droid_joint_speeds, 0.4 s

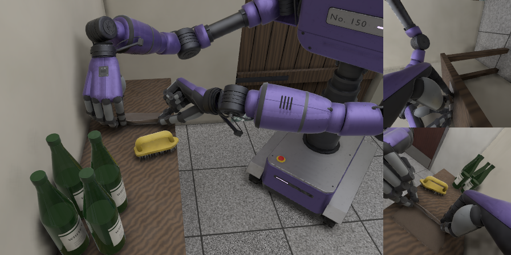R joints 69 40 -17 68 68 -91 -40, 937 -576 37, -2 1 -100, 71 71 0, 0, tips 26 69 218, 38 91 220, 7 89 218, -22 88 213, -48 92 191. L joints 91 -10 -85 59 113 -32 -109, 819 -456 33, 56 -61 -55, 72 69 -2, 0, tips 27 -69 217, 29 -95 219, 12 -79 109, -18 -75 98, -39 -73 89. Torso joints 205. Camera 1427 183 748, -58 -48 -66, -63 77 0

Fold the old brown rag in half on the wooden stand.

[0.00, -0.01, -0.01, -0.01, -0.01, 0.01, 0.00, 1.00, 0.000, 0.000, 0.000, 0.000, 0.000, 0.000, 0.000, 0.000, 0.000, 0.000, 0.000, 0.000, 0.000, 0.000, 0.000, -0.01, 0.00, 0.01, -0.01, 0.00, -0.01, -0.01, 1.00, 0.000, 0.010, 0.002, 0.000, -0.008, 0.003, 0.000, 0.000, 0.000, 0.000, 0.000, 0.000, 0.000, 0.000, 0.000, 0.000]
